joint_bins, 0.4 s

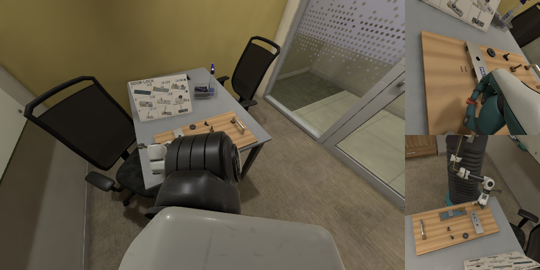R joints -20 31 100 -7 -90 109, 243 -496 67, 1 0 -100, -17 -99 0, 2, tips 18 32 106, 19 54 108, 6 44 64, -10 42 58, -22 41 52. Torso joints 448. Base. Head -83 51. Camera -2 -81 796, 8 -63 -78, -99 -12 0

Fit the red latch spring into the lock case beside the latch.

101 163 142 177 109 195 0 128 128 128 128 128 128 128 128 128 128 128 128 128 128 128 128 128 128 128 128 128
